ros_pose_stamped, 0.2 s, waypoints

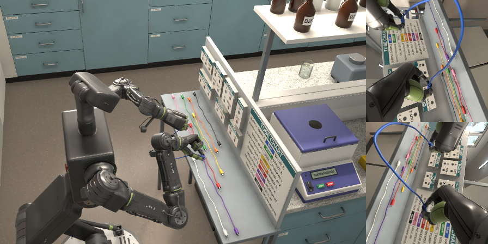R 468 -67 194, 67 -43 -61, 53 85 -1, 2, tips 15 35 124, 16 58 125, 6 45 63, -10 43 56, -22 42 51. L 471 175 153, 66 43 -61, -54 84 2, 2, tips 15 -35 124, 16 -58 125, 7 -45 62, -11 -43 56, -22 -42 51. Base. Camera -15 -1119 1373, 26 71 -66, 96 -29 7
right_pose: {position: {x: 0.4684, y: -0.0674, z: 0.1936}, orientation: {x: 0.244, y: 0.862, z: -0.126, w: 0.425}}
right_gripper: {position: 0.0020}
right_thumb: {thumb_x: 0.0152, thumb_y: 0.0348, thumb_z: 0.1238}
right_index: {index_x: 0.0158, index_y: 0.0585, index_z: 0.1247}
right_middle: {middle_x: 0.0063, middle_y: 0.0452, middle_z: 0.0625}
right_ring: {ring_x: -0.0104, ring_y: 0.0428, ring_z: 0.0558}
right_little: {little_x: -0.0221, little_y: 0.0420, little_z: 0.0506}
left_pose: {position: {x: 0.4711, y: 0.1752, z: 0.1528}, orientation: {x: -0.247, y: 0.864, z: 0.129, w: 0.420}}
left_gripper: {position: 0.0018}
left_thumb: {thumb_x: 0.0148, thumb_y: -0.0350, thumb_z: 0.1243}
left_index: {index_x: 0.0157, index_y: -0.0585, index_z: 0.1253}
left_middle: {middle_x: 0.0065, middle_y: -0.0452, middle_z: 0.0624}
left_ring: {ring_x: -0.0106, ring_y: -0.0425, ring_z: 0.0556}
left_little: {little_x: -0.0222, little_y: -0.0422, little_z: 0.0508}
base: {forward: 0.0000, left: 0.0000, turn_left: 0.000}

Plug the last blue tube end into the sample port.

right_pose: {position: {x: 0.4675, y: -0.0666, z: 0.1941}, orientation: {x: 0.247, y: 0.862, z: -0.127, w: 0.424}}
right_gripper: {position: 0.0000}
right_thumb: {thumb_x: 0.0159, thumb_y: 0.0461, thumb_z: 0.1198}
right_index: {index_x: 0.0175, index_y: 0.0479, index_z: 0.1208}
right_middle: {middle_x: 0.0063, middle_y: 0.0452, middle_z: 0.0624}
right_ring: {ring_x: -0.0102, ring_y: 0.0423, ring_z: 0.0561}
right_little: {little_x: -0.0217, little_y: 0.0420, little_z: 0.0505}
left_pose: {position: {x: 0.4702, y: 0.1760, z: 0.1530}, orientation: {x: -0.252, y: 0.862, z: 0.129, w: 0.422}}
left_gripper: {position: 0.0000}
left_thumb: {thumb_x: 0.0169, thumb_y: -0.0484, thumb_z: 0.1202}
left_index: {index_x: 0.0177, index_y: -0.0457, index_z: 0.1205}
left_middle: {middle_x: 0.0065, middle_y: -0.0452, middle_z: 0.0623}
left_ring: {ring_x: -0.0098, ring_y: -0.0421, ring_z: 0.0561}
left_little: {little_x: -0.0216, little_y: -0.0412, little_z: 0.0514}
base: {forward: -0.0003, left: 0.0412, turn_left: -0.001}
